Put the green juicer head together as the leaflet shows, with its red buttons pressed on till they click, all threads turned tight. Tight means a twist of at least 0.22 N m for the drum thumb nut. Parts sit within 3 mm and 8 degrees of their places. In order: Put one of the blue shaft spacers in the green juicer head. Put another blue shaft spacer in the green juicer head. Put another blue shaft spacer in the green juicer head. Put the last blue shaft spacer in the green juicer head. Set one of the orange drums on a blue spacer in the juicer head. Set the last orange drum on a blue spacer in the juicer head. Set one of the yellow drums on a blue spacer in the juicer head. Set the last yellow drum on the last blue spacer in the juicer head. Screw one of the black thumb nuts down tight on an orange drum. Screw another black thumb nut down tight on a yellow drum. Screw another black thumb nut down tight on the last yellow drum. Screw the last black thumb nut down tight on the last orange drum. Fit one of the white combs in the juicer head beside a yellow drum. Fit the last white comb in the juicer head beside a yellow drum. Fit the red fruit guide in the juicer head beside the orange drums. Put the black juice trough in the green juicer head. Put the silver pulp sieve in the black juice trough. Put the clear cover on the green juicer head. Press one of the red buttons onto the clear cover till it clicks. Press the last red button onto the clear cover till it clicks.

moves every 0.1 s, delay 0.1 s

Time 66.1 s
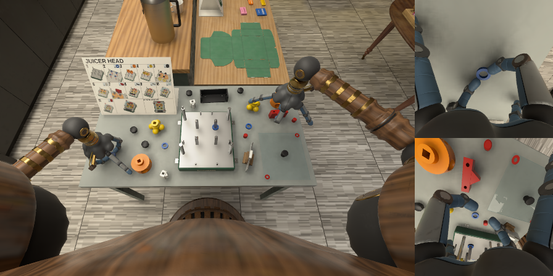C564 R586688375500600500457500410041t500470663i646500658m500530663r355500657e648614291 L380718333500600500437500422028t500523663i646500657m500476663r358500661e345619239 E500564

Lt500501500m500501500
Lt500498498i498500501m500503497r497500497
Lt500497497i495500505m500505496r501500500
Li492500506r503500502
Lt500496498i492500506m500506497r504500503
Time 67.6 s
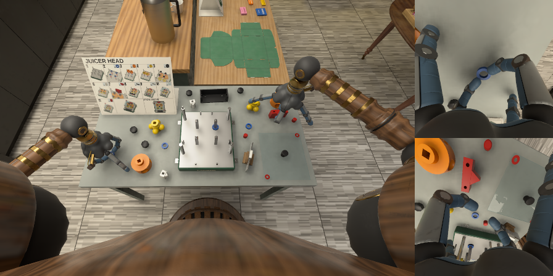C564 R586688375500600500457500410041t500470663i646500658m500530663r355500657e648614291 L380713333500600500437500422027t500523663i620500675m500477663r376500674e341613240 E500564

L509464502500499500500i496500502e489479510
L519464504
L533466509500497500500
L546470514499496500500
R501500499 L553476517499495500500
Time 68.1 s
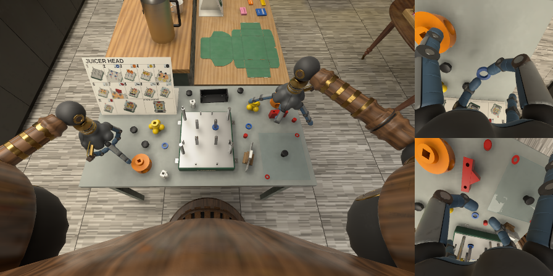C564 R586687375500600500457500410041t500470663i646500658m500530663r355500657e648614291 L394694338500600500440500420027t500523663i617500677m500477663r377500674e339608250 E500564

L555479517500495500500
L555480516500495500500
L555481516500495500500
L555481516500495500500
L555482516500495500500e525512553
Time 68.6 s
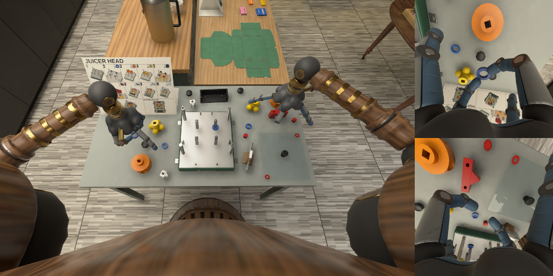C564 R586688375500600500457500410041t500470663i646500658m500530663r355500657e648614290 L424683347499600500449499414027t500523663i617500677m500477663r377500674e348617276 E500564

L556485516500495499500e529511552
L556490517500495499500e534512550
L556495517501495500500e538513548
L557498517501495500500e539509547
L557501516501495499500e536494551
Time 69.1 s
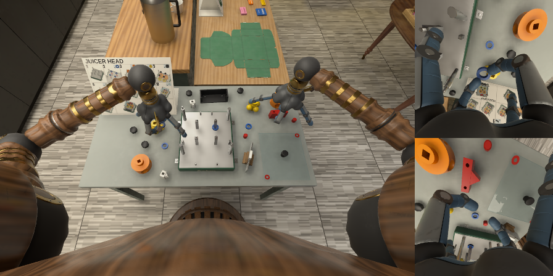C564 R586688375500600500457500410041t500470663i646500658m500530663r355500657e648614290 L455678357499600499458499409027t500523663i617500677m500477663r377500674e367623304 E500564

L556503517501495499500e537491548
L553503516501495499500e542500538
L549504514501496499500e542505529
L539506512501497499500e535505521
L528507509501497499500e525504514
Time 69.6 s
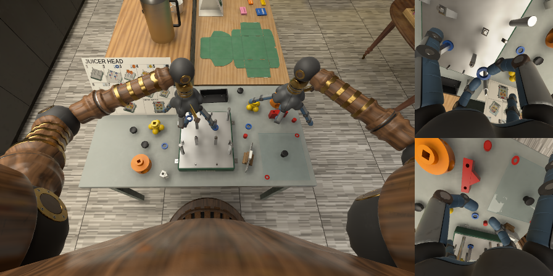C564 R586688374500600500457500410041t500470663i646500658m500530663r355500657e647614290 L483681365499600499466499406027t500523663i617500677m500477663r377500674e389622324 E500564

L514508504
L503508501
L498505500
hold
L499500499
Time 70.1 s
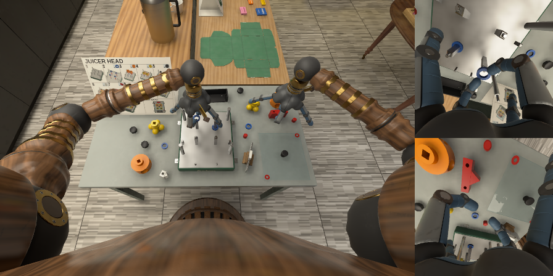C564 R586688375500600500457500410041t500470663i646500658m500530663r355500657e648614290 L487684367500600500468499405027t500523663i617500677m500477663r377500674e392624325 E500564

hold
hold
L499499499
L498499499
hold
L498499499
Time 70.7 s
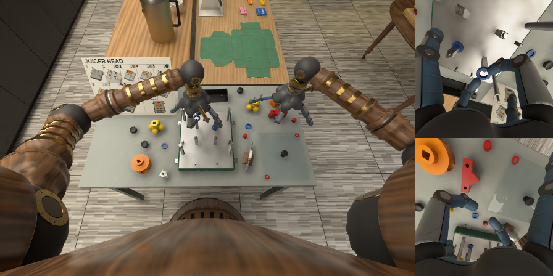C564 R586688375500600500457500410041t500470663i646500658m500530663r355500657e647614290 L487684367500600500468500405027t500523663i617500677m500477663r377500674e392624325 E500564

hold
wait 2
L499501499
L498504499
L498507499500499500500
L499508499
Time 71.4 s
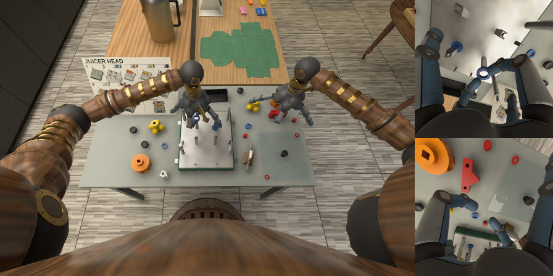C564 R586688375500600500457500410041t500470663i646500658m500530663r355500657e647614290 L486686367500600500468500405027t500523663i617500677m500477663r377500674e392624324 E500564

L499509499
L499509499
L499509499
L499510499
L499514498500500498500
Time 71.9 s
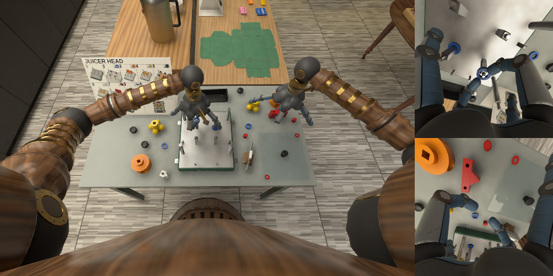C564 R586688375500600500457500410041t500470663i646500658m500530663r355500657e647614290 L486692367500600500468499405027t500523663i617500677m500477663r377500674e392627323 E500564

L499517498500500497500
L498520499499500496500e497507492
L498522500499500496500e497507491
L499520500500500497500e500507492
L499515499
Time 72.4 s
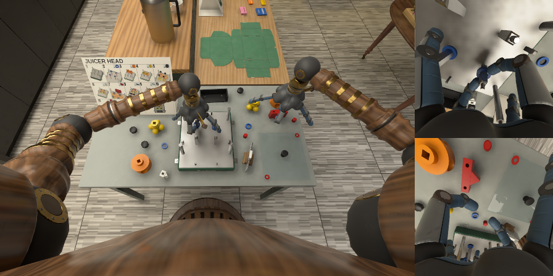C564 R586688375500600500457500410041t500470663i646500658m500530663r355500657e648614290 L487702367505600498468500405027t500523663i617500677m500477663r377500674e391631318 E500564

L499510499
L499508499
hold
hold
L499500499500500500500
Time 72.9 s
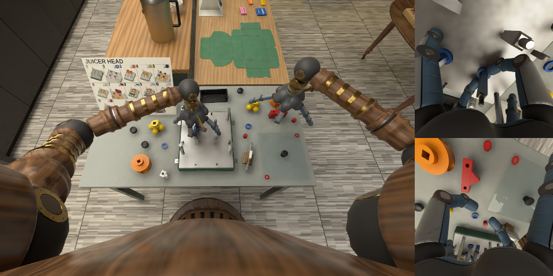C564 R586688375500600500457500410041t500470663i646500658m500530663r355500657e647614290 L486707367506600498468500405027t500523663i617500677m500477663r377500674e391633316 E500564

hold
Lt500497498i499500500m500506497r495500497
Lt500499499m500502499r498500499
Lt500501500i500500501m500499500r499500500
Lt500502500i500500501m500498500
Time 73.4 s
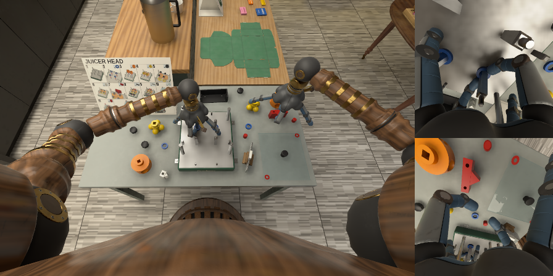C564 R586688375500600500457500410041t500470663i646500658m500530663r355500657e647614290 L486707367506600498468500405027t500524663i617500677m500477663r375500674e391633316 E500564

Lt500503500i500500501m500497500
Lt500503500i501500499m500496500r502500501
Lt500503500i502500499m500496500r497500499
Li503500498
Li504500497r497500498
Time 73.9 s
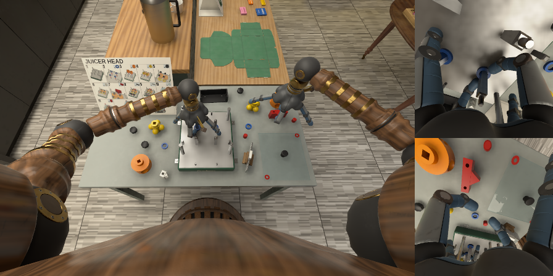C564 R586688375500600500457500410041t500470663i646500658m500530663r355500657e647614290 L486707367506600498468500405036t500528663i619500676m500472663r374500673e392633316 E500564

L499498499i504500498r498500499
L499497499i507500496r494500496
L499493499i514500491r488500492
L499488499i515500490r484500488
L499484499i515500489
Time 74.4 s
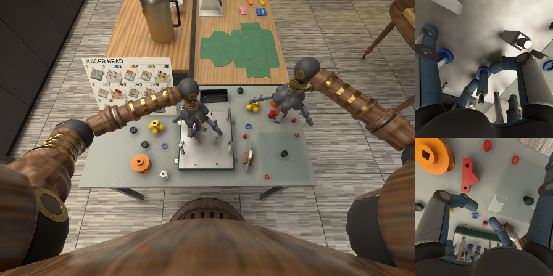C564 R586688375500600500457500410041t500470663i646500658m500530663r355500657e647614290 L486704367506600498468500405037t500528663i633500668m500472663r367500668e391632317 E500564

L499483499i512500491r493500495
L499488499i508500493r495500496
Li505500496r495500496
Lr494500494
Lr494500495
